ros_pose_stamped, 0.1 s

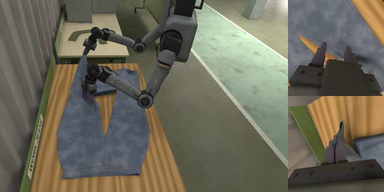R 689 -91 991, 45 13 -88, -85 -24 -47, 7. L 485 401 973, 17 20 -97, 76 -64 0, 50. Base. Camera 89 1277 1810, 4 -77 -64, -98 -15 12
right_pose: {position: {x: 0.6891, y: -0.0907, z: 0.9914}, orientation: {x: -0.774, y: 0.585, z: -0.146, w: 0.192}}
right_gripper: {position: 0.0068}
left_pose: {position: {x: 0.4854, y: 0.4010, z: 0.9734}, orientation: {x: -0.899, y: -0.418, z: -0.120, w: 0.056}}
left_gripper: {position: 0.0500}
base: {forward: 0.0000, left: 0.0000, turn_left: 0.000}

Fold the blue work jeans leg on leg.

right_pose: {position: {x: 0.6889, y: -0.0890, z: 0.9917}, orientation: {x: -0.776, y: 0.581, z: -0.147, w: 0.194}}
right_gripper: {position: 0.0049}
left_pose: {position: {x: 0.4850, y: 0.4008, z: 0.9732}, orientation: {x: -0.899, y: -0.418, z: -0.120, w: 0.056}}
base: {forward: 0.0019, left: 0.0034, turn_left: -0.009}
